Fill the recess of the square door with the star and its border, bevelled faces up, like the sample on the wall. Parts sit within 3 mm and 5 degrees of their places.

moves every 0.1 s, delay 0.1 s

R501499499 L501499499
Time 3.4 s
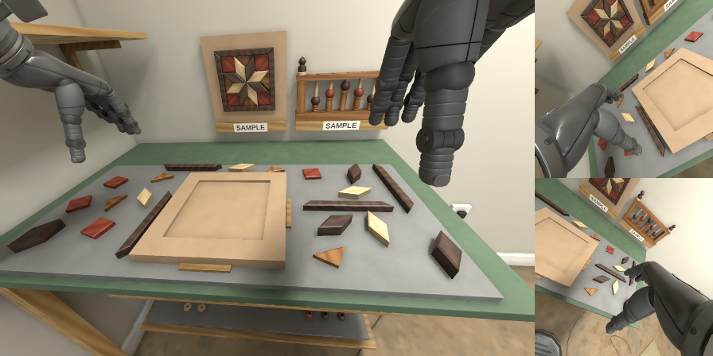C534 R527518289500600500517500598096t515488623i521606624m504606625r487607622l472604602e593499241 L428531329500600500483500402096t515512623i521394624m504394625r487393622l472396602e378530263 E510516

Lt507496501i500497499m500499500
Lt537473501i501491496m500491499r500496499
Lt557443487i503475486m500478495r498487495l497496497
Lt548419466i505470479m500462483r496472485l494491493
Lt508415454i504473478m500466480r496470480l490484486
Lt485442465i503485485m500480484l491484485
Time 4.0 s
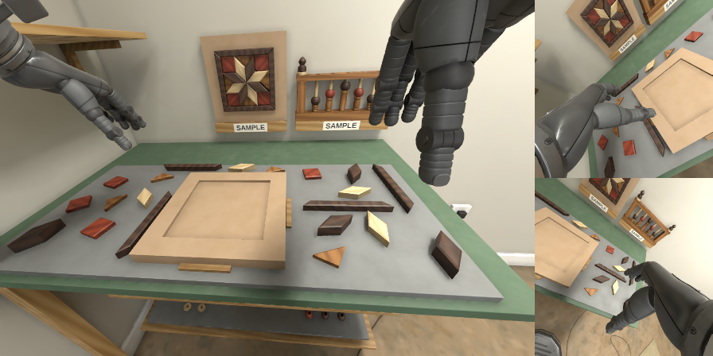C534 R527518289500600500517500598096t515488623i521606624m504606625r487607622l472604602e593499241 L428531330500600500483500401072t575457611i524372612m504368619r485377615l469393601e378530263 E510516

Lt480472484i501495495m501492492r499491492l495493493
Lt488491496i499501501m500499499l498498497
Lt495506506i493524518m499521515r500511509l499502501
Lt492521512i491558527m499575519r502553522l502524513
Lt483535510i493577518m502600483r505591498l510562506
